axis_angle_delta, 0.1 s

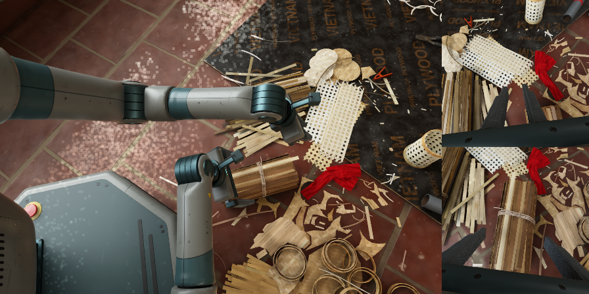R 457 205 116, 44 7 -90, 6 -100 -5, 128. L 661 292 177, 50 3 -87, 6 -100 0, 31. Camera 409 -15 941, 0 38 -92, 98 -20 -8

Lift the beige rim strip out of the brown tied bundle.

right position: -0.3 0.4 -4.5; rotation: -0.77 -0.64 0.03 3.3
left position: -0.7 -2.0 -2.1; gripper: 2.7
